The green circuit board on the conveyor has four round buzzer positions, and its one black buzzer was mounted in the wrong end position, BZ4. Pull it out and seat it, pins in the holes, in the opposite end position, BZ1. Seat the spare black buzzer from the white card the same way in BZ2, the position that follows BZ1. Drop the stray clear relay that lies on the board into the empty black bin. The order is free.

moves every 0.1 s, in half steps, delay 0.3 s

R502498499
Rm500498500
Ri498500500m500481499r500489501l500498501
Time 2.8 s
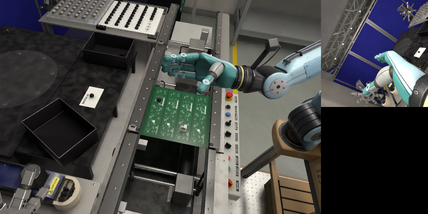C550 R525593351421487440439502579096t515488623i521606624m504606625r487607622l472604602e667570386

Ri496500500m500456485r500458494l502476507
Ri495500500m502444462r502436467l506446496
Rm502458456r503448447l507439468
Ri498500500m502482468r502476456l504462454
Rl502488463
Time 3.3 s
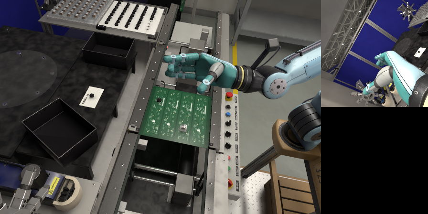C550 R525593351421487440439502579086t515488623i518605624m504573618r487578620l473590608e667570386

Rm500499494l500500483
Ri499500500m500500496r500501495l501500494
R504512505502504499500t500503501i500496501
R509534511503508495500t500507501i500493501
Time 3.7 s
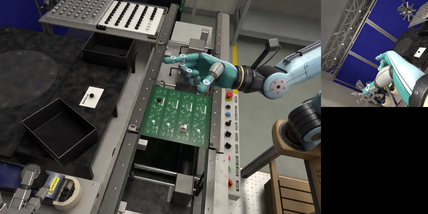C550 R525593351421487440439502579071t515488623i516605624m506544578r490539570l479539562e667570386

R516564520507516487500t500510501i500490501
R524590530509522480500t500511500i500490500
R531606534511528473500t500511500i500490500
R535612536512532470500t500511500i500490500
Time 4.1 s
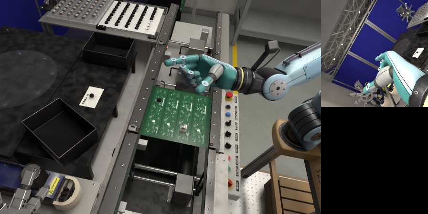C550 R525595352420489442441502581064t515493624i515599625m506544575r490540566l479539559e667570386

R536610535512534467500t500511500i500490500
R536606532512536467500t500511500i500494500
R537602529511536466500t500505500i500495500
R538600528509536464500t500503500i500495500
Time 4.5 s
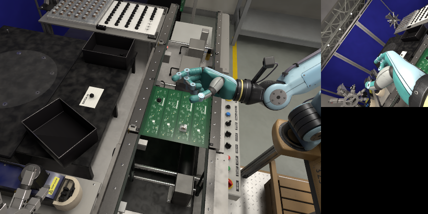C550 R529612358411503454454505589043t515506624i515586625m506544575r490540566l479539559e667570385

R538600528508534462500t500503500
R538598528508534462500t500502500m500500499
R537596527508534462500t500508499i500493499m500500497r500500498l500501498
R537596527508532462500t500501500i500499500m500499500r501500500l500500501
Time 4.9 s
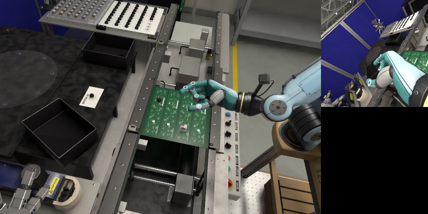C550 R534629363406522472473507596032t515514624i515579625m506544575r490540566l479539559e665570384

R537598529507532461500t500504500i500496500m500499500r500500499l500500501
R537600529507532461500t500497501i500503501m500500501r500500501
R538604531505532462500t500498500
R538608531505530462500
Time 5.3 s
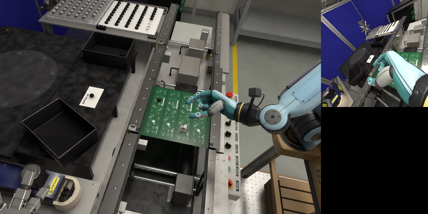C550 R540645368409541490491506599025t515519624i515575625m506543573r490540566l479539559e659570383

R535604531505526465500
R531594529503522469500
R526576525502516477500
R519558520
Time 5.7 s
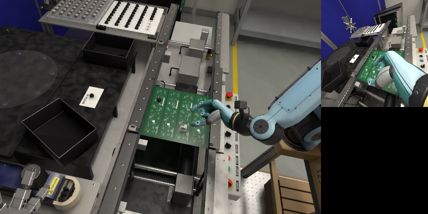C550 R546662374419558505509503600028t515517624i515577626m506544574r490540566l479539560e650571380

R513536513
R508520507500502497500
hold
hold
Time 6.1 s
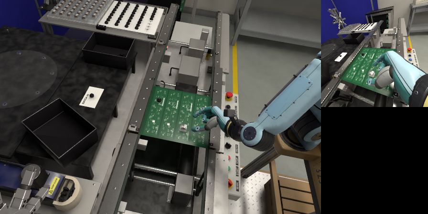C550 R550674378427567513517500599028t515516624i515577626m506544574r490540566l479539560e640573378

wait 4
R503496500
hold
hold
hold
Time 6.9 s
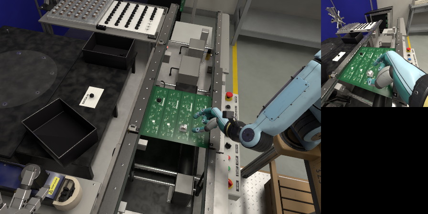C550 R551676379428568513518500598028t515516624i515577626m506544574r490540566l479539560e638573378

R497512505
R490528513
R485544520500498500500
R482550522
R479552522500496500500
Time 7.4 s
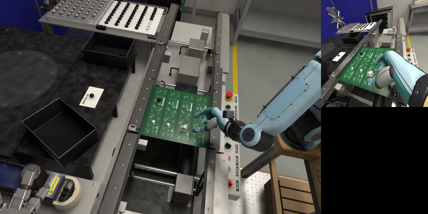C550 R551676379428568513518500598029t515516624i515577626m506544574r490540566l479539560e639573378

R478552520
R477546516
R479540512
R482528507
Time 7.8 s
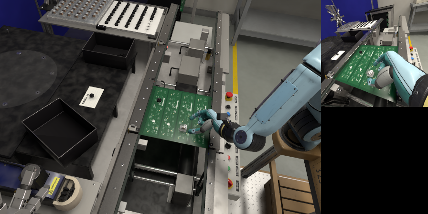C550 R548684382428568512517500599029t515516624i515577626m506544574r490540566l479539560e631575377

R485520504
R491510502
hold
hold
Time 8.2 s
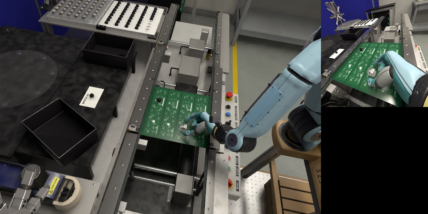C550 R544691384428568512516500599029t515516624i515577626m506544574r490540566l479539560e623578376

hold
Rt500502500i500498500
Rt500505500i500495500
Ri500494500
Rt500504500i500494500
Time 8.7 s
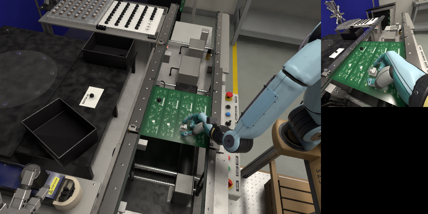C550 R543692384428568512516500599028t515516624i515577626m506544574r490540566l479539560e621579376

Rt500504500i500494500
Ri500494500
Rt500503500i500494499
Rt500504500i500494500
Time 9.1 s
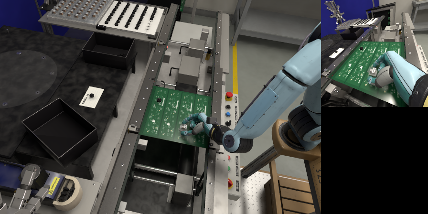C550 R543692384428568512516500599020t515521624i516571626m506544574r490540566l479539560e621579376

Ri500495500
Rt500504500i500496500
Rt500504500i500494500
Rt499500500i500498500
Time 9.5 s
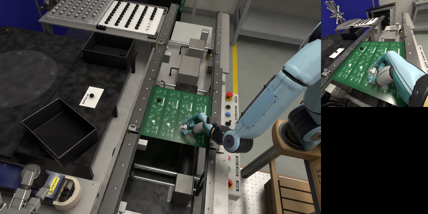C550 R543692384428568512516500599013t515525624i516564626m506544574r490540566l479539560e621579376

Rt500505499i501493498r500500499l500500499
Rt501511497i502489496m500500497r500500497l501500497
Rt501515496i502486495
R500492500m500500497r500500497
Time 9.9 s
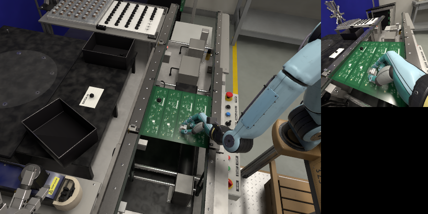C550 R543692384428568512516500599011t515526625i516561626m506544574r490540566l479539560e621579376

R500482500t501516496i502486495m500500497r500500497l501500497
R500466500m500500497
R500456500m500500497r500500497
R500462500t502515496m500500497r500500497l500500498
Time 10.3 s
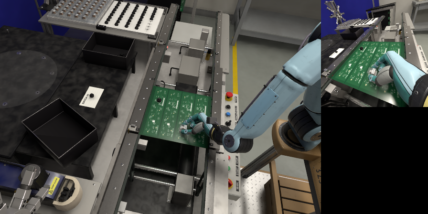C550 R543691384428568512516500599009t515528624i516559625m506544570r490540562l479539556e622579376

R500476500
Rm500500497r500501497l500500498
hold
Rm500500497l500501499
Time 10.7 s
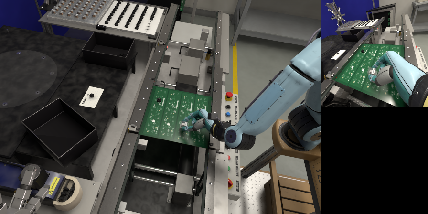C550 R543686384428568512516500599009t515528624i516559625m506544567r490540559l479539554e626577377

hold
R497496500m500501498r499501499l500501499
R483480498
R461462496500498503500
R427444492500494503500r500502499l500501499
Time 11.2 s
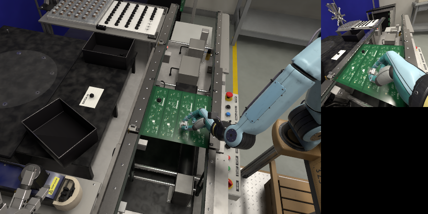C550 R542686384428568512516500599009t515528624i516559625m506544564r491541557l479540552e627577377

R400434491501492504500
R377438489501488504500
R366450488501488504500
R357468485503486503500
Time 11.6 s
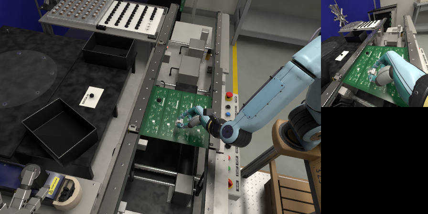C550 R535680384427568511515500599009t515528624i516559625m506545563r490542556l478541551e627577378

R351482485503484503500
R349494486503484503500
R349498486501482502500
R349502486501482502500
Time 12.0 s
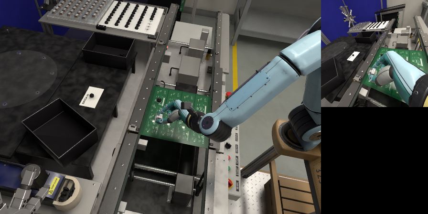C550 R511673381426566506507499600009t515528624i516559625m506545563r490543556l478541551e617581378

R349502486501480502500
R351502487500480500500
R352500486500478500500
R351500485499478498500
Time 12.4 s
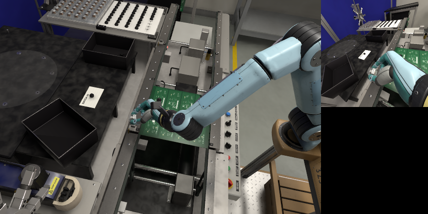C550 R491673379425566500499499600009t515528624i516559625m506545563r490543556l478541551e607587378

R351502485500478497500
R351506487500478497500
R352512486500478497500
R356526488500478497500
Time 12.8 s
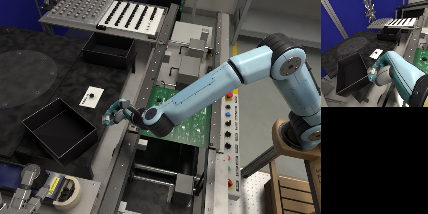C550 R467673377426567492488499599009t515528624i516559625m506545563r490543556l478541551e593597380

R361544487499480498500
R375568488499480498500
R389586490499484498500
R414596492499488498500
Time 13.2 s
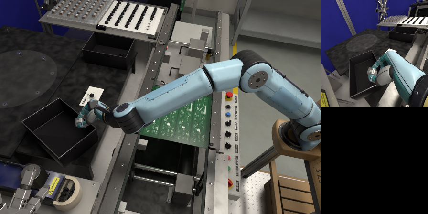C550 R444676374430569484477499597009t515528624i516559625m506545563r490543556l478541551e578613381

R435596493
R458580496
R473560496
R485534497
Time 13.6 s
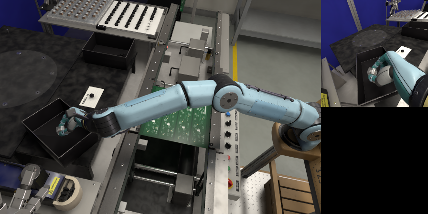C550 R427689373433570478469500595009t515528624i516559625m506545563r490543556l478541551e565637381

hold
hold
Rt503516496
hold
